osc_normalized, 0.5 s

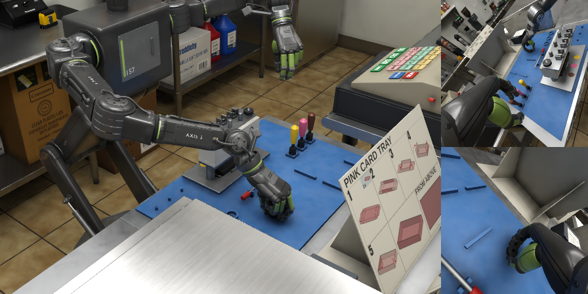R 651 -101 24, 0 0 -100, 97 25 0, 22, tips 15 29 124, 24 65 125, 6 66 125, -10 40 63, -21 40 57. L 433 259 221, 0 -1 -100, -81 58 0, 37, tips 15 -21 124, 24 -72 126, 6 -73 126, -10 -40 66, -22 -39 60. Base. Camera 1179 -1021 908, -51 67 -55, 79 61 0

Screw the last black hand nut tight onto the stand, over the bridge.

[-0.115, 0.010, 0.231, -0.003, 0.002, -0.014, 0.86, 0.000, 0.000, 0.000, -0.001, -0.009, -0.008, 0.000, -0.009, -0.004, 0.001, 0.002, -0.026, -0.001, 0.009, -0.014, 0.000, 0.000, 0.000, 0.000, 0.000, 0.000, 0.23, 0.000, 0.000, 0.000, 0.000, 0.000, 0.000, 0.000, 0.000, 0.000, 0.000, 0.000, 0.000, 0.000, 0.000, 0.000, 0.000, 0.000, 0.000]
